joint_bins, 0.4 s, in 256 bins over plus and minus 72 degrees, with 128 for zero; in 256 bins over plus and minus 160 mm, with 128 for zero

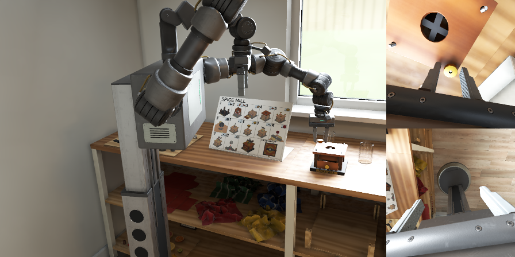R joints 142 7 -89 118 -66 48 -148, 317 -19 468, 0 0 -100, 0 -100 0, 110. L joints 96 31 -131 58 -59 24 -150, 633 424 111, 0 0 -100, -100 2 0, 37. Torso joints 826. Base. Camera 451 -1261 755, -24 91 -33, 97 23 -6

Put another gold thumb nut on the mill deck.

128 128 128 128 128 128 128 255 132 135 146 159 116 109 181 87 128 128 128 128
